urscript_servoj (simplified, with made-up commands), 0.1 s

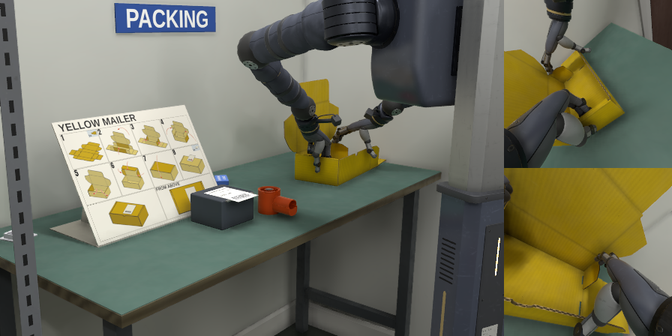R joints 71 41 -109 76 30 -19 65, 650 -225 64, 16 5 -99, 93 31 17, 96, tips 16 -37 105, 21 130 107, 4 129 109, -13 131 104, -31 125 83. L joints 78 13 -120 73 77 -21 11, 555 -29 49, 1 5 -100, -49 87 4, 3, tips 16 -34 124, 23 -53 121, 7 -53 120, -10 -43 55, -22 -41 51. Torso joints 759. Base. Camera -991 973 486, 87 -43 -23, -44 -90 0
right: servoj([1.2472, 0.7239, -1.9019, 1.3242, 0.5294, -0.3273, 1.1368])
right: rq_move(0)
right: set_thumb([0.016, -0.037, 0.105])
right: set_index([0.021, 0.130, 0.107])
right: set_middle([0.004, 0.129, 0.109])
right: set_ring([-0.013, 0.131, 0.104])
right: set_little([-0.031, 0.125, 0.083])
left: servoj([1.3636, 0.2223, -2.0914, 1.2751, 1.3516, -0.3752, 0.1932])
left: rq_move(246)
left: set_thumb([0.016, -0.034, 0.124])
left: set_index([0.023, -0.053, 0.121])
left: set_middle([0.007, -0.053, 0.120])
left: set_ring([-0.010, -0.043, 0.055])
left: set_little([-0.022, -0.041, 0.051])
set_torso([0.759])
set_base([0.000, 0.000, 0.0000])

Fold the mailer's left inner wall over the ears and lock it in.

right: servoj([1.2664, 0.7010, -1.9473, 1.2931, 0.5878, -0.3064, 1.1160])
right: set_thumb([0.015, -0.036, 0.106])
right: set_middle([0.004, 0.126, 0.112])
left: servoj([1.3424, 0.2102, -2.0843, 1.2394, 1.4015, -0.3589, 0.1392])
left: rq_move(254)
left: set_thumb([0.021, -0.076, 0.100])
left: set_index([0.020, -0.043, 0.117])
left: set_middle([0.005, -0.043, 0.115])
left: set_ring([-0.010, -0.043, 0.057])
left: set_little([-0.021, -0.041, 0.052])
set_base([0.000, 0.000, 0.0003])
